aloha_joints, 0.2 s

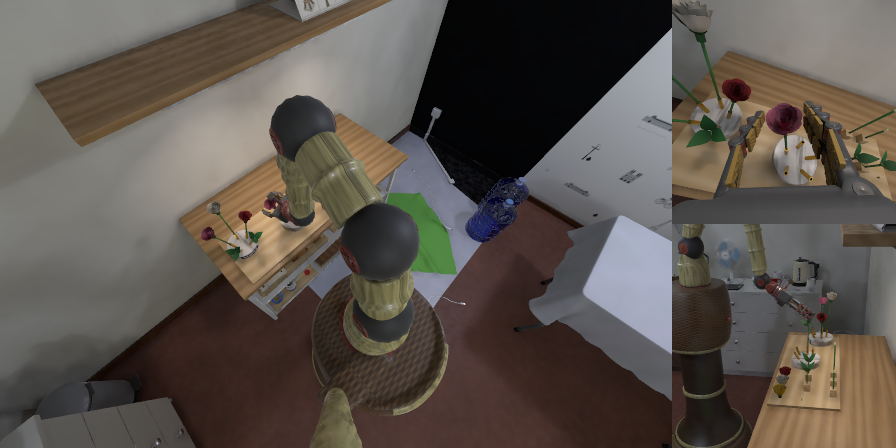R joints 10 17 51 103 164 46 -16, 643 -53 237, 80 6 -59, 26 -93 26, 64. Torso joints 417. Base. Camera 27 145 1092, 37 -34 -87, -68 -74 0
[0.178, 0.300, 0.891, 1.801, 2.860, 0.799, -0.284, 0.48, 0.417, 0.000, 0.000, 0.000]

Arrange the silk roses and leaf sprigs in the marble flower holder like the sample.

[0.179, 0.296, 0.892, 1.806, 2.860, 0.799, -0.284, 0.48, 0.417, 0.000, 0.000, 0.000]
